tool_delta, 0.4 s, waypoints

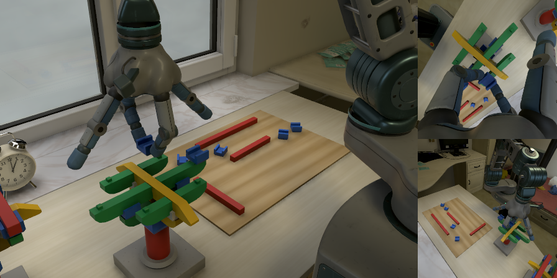R -94 321 539, 0 100 0, -65 0 76, 25, tips 0 -22 157, 120 0 142, 0 22 157, -120 0 142. Base. Camera 568, 0 51 86, 100 -1 0

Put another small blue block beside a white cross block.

R555428505501500500485t500502499i501500500m500498499r499500500 B500500500
